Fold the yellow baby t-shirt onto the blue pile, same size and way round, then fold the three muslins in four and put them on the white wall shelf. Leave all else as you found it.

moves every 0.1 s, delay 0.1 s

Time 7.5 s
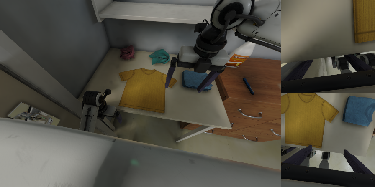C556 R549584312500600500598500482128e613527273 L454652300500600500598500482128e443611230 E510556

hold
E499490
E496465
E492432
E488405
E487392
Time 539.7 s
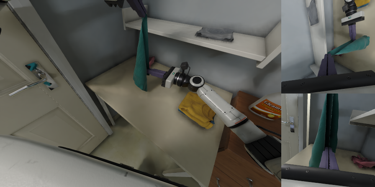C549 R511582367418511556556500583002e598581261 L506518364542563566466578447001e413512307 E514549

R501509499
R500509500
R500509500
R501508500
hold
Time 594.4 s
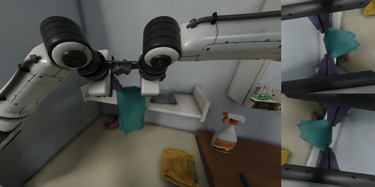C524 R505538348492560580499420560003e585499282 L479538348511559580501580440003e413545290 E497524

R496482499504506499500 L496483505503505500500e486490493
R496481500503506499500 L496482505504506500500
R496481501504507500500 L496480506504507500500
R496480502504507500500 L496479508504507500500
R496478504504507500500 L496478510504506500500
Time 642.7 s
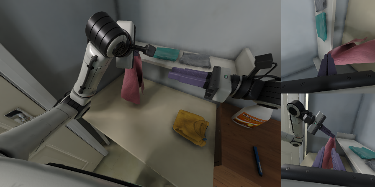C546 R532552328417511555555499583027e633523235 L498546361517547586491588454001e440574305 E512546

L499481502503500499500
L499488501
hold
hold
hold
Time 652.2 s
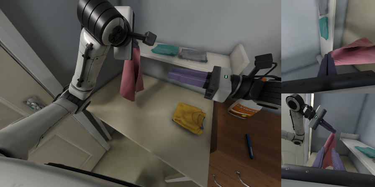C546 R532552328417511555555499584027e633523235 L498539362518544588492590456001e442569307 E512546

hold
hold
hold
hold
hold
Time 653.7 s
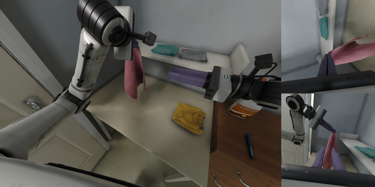C546 R532552328417511555555499583027e633523235 L498539362518544588492590456001e442569307 E512546

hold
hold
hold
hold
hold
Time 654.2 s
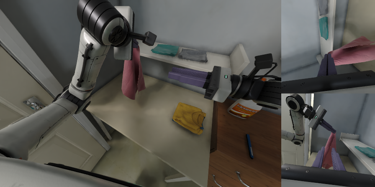C546 R532552328417511555555499583027e633523235 L498539362518544588492590456001e442569307 E512546

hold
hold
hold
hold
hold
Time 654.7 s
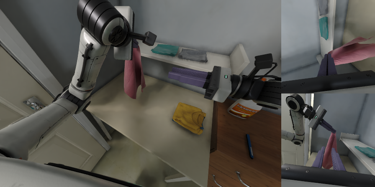C546 R532552328417511555555499584027e633523235 L498539362518544588492590456001e442569307 E512546

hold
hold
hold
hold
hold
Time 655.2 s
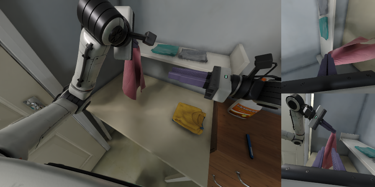C546 R532552328417511555555499584027e633523235 L498539362518544588492590456001e442569307 E512546

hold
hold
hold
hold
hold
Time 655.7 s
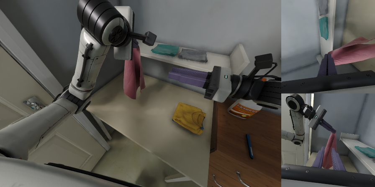C546 R532552328417511555555499584027e633523235 L498539362518544588492590456001e442569307 E512546

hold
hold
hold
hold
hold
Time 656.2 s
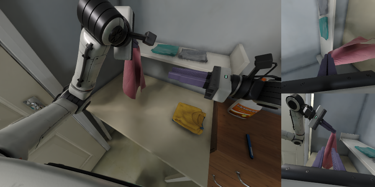C546 R532552328417511555555499583027e633523235 L498539362518544588492590456001e442569307 E512546

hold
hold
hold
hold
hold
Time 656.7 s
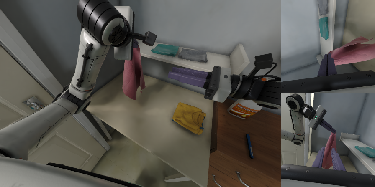C546 R532552328417511555555499583027e633523235 L498539362518544588492590456001e442569307 E512546

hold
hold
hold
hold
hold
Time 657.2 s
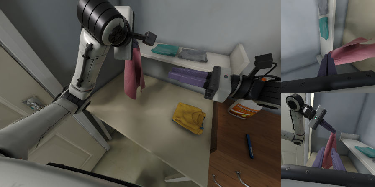C546 R532552328417511555555499583027e633523235 L498539362518544588492590456001e442569307 E512546

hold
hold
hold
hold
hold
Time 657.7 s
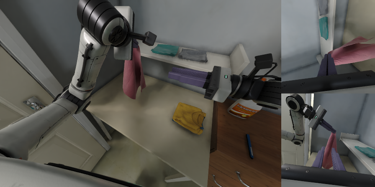C546 R532552328417511555555499583027e633523235 L498539362518544588492590456001e442569307 E512546

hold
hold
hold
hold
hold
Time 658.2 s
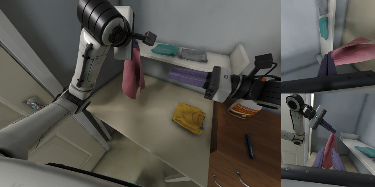C546 R532552328417511555555499584027e633523235 L498539362518544588492590456001e442569307 E512546

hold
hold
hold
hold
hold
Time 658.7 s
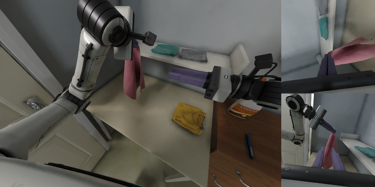C546 R532552328417511555555499583027e633523235 L498539362518544588492590456001e442569307 E512546

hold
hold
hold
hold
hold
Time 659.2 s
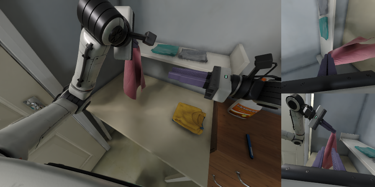C546 R532552328417511555555499583027e633523235 L498539362518544588492590456001e442569307 E512546

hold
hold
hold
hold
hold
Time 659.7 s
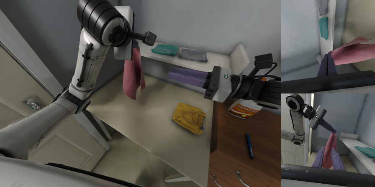C546 R532552328417511555555499583027e633523235 L498539362518544588492590456001e442569307 E512546

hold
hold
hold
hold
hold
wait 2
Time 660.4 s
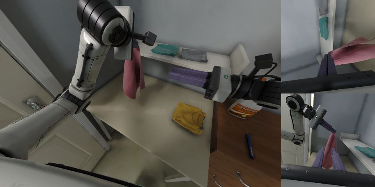C546 R532552328417511555555499583027e633523235 L498539362518544588492590456001e442569307 E512546

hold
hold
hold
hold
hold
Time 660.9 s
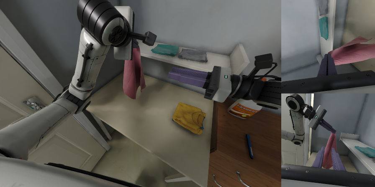C546 R532552328417511555555499583027e633523235 L498539362518544588492590456001e442569307 E512546

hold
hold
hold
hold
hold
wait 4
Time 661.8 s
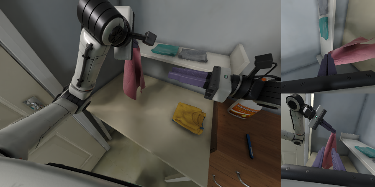C546 R532552328417511555555499584027e633523235 L498539362518544588492590456001e442569307 E512546

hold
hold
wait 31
R498504502498502498500
R496509504496504496500
R495511505495505495500
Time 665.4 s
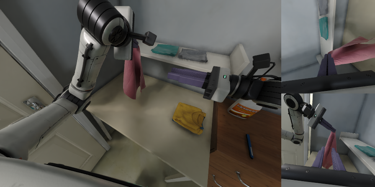C546 R531553328418513556557500582027e633523235 L498539362518544588492590456001e442569307 E512546

R495512505495506494500
R495513504495506494500
R495513505494506494500
R494514506494506494500
R493515506494507493503
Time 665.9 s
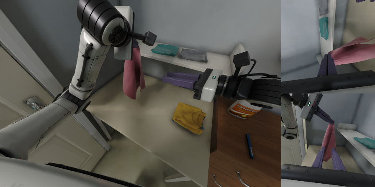C546 R528560331427528563566501575027e632523239 L498539362518544588492590456001e442569307 E512546

R493518506493508492500
R493519506493508492500
R492519507493508493500
R492521507493509493500
R490523506496511495500
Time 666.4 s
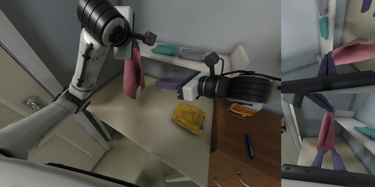C546 R524570335443546568577501564030e627525250 L498539362518544588492590456001e442569307 E512546

R488523505501514499500
R487523504503515501500
R486523502503516502500e474533530 Le499500500
R485523501503516502500e467532531
R485522501504515501500e466532528
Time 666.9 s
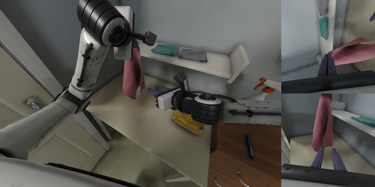C546 R518582337461547580590500544030e616539266 L498539362518544588492590456001e442569307 E512546

R487519502504514501500e464529524
R488516503505513501500e464526520
R489512505507511501500
R490510505509510501500
R491508505509509501500
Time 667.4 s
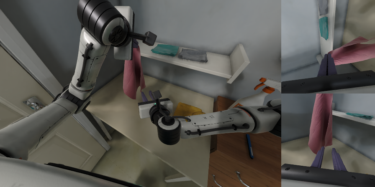C546 R510592339482538591598499520030e597555279 L498539362518544588492590456001e442569307 E512546

R491507505509508501500
R492506505509507500500
R493505504508506500500
R493504504507506501500
R494503504507506501500
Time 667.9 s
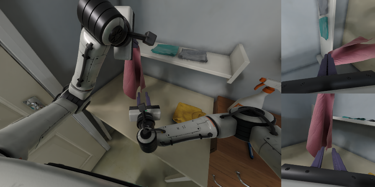C546 R505596342497520598600499503030e582566281 L498539362518544588492590456001e442569307 E512546

R494502504507506500500
R494501504506505500500
R497501502503503501500
Re496499501
R500500500500500500500
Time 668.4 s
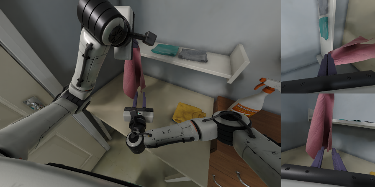C546 R503597343506511599600500494030e572571281 L498539362518544588492590456001e442569307 E512546

hold
hold
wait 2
R500502504
R501505507
R501506509
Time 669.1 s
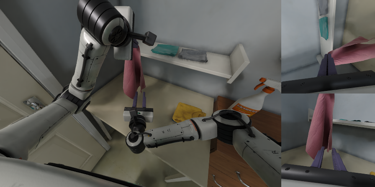C546 R503597344506511599600500494030e571571281 L498539362518544588492590456001e442569307 E512546

R501506511
R500505512
R500504513
R500502513
R501501513e499495503
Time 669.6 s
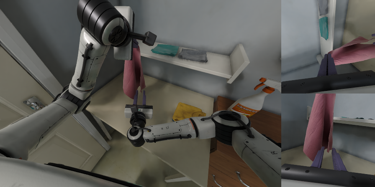C546 R503600350506510599600500494030e571571281 L498539362518544588492590456001e442569307 E512546

R501501511
R500501509
R500500505
hold
hold
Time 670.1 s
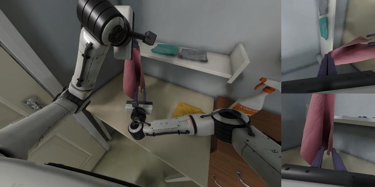C546 R503600356506511599600500494030e571570282 L498538362518544588492590456001e442569307 E512546

hold
R500500500500500499494
hold
hold
hold
R500500500500500500488
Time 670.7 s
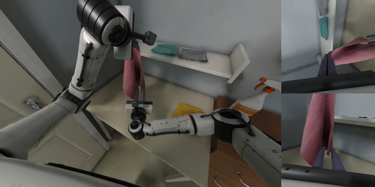C546 R504600356506511599600499494024e571570282 L498538362518544588492590456001e442569307 E512546

hold
hold
hold
R500500500500500500488
hold
hold
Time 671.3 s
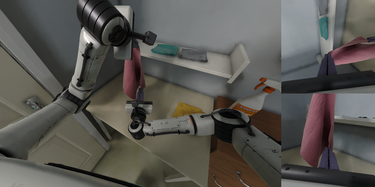C546 R504600356506511599600499494002e571570282 L498538362518544588492590456001e442569307 E512546

hold
hold
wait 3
B497500505
B487500519
R499499499 L499499499 B474499537
